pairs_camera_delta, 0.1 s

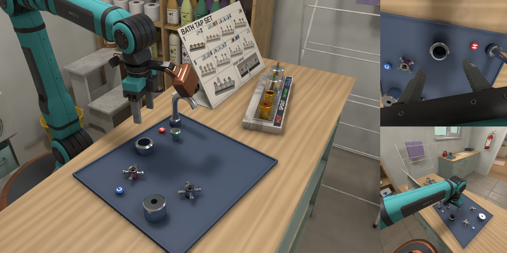R -129 -41 949, 2 81 58, 33 -55 76, 68. Base. Camera 652, -1 -82 -58

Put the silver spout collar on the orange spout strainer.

position x=-7 y=+51 z=+28 rotation rx=-0.5 ry=-0.3 rz=+0.3 | base forward=+0 left=+0 turn_left=+0.0
